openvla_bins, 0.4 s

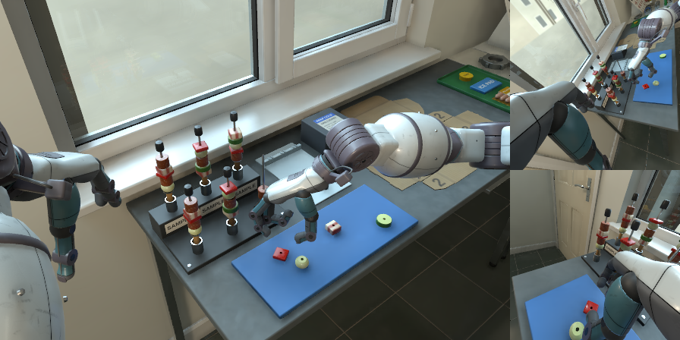R 60 147 951, -7 94 33, -96 -16 25, 32, tips 23 22 137, 24 95 138, 9 54 93. L -242 87 639, 3 78 62, -15 62 -77, 119, tips 22 14 152, 30 -130 154, 6 -130 154. Base. Camera 1576, -3 -78 -62

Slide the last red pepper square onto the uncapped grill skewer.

129 137 133 128 128 128 69 128 128 128 128 128 128 128 128 128 128 128 128 128 128 128 255 128 128 128 128 128 128 128 128 128 128 128 128
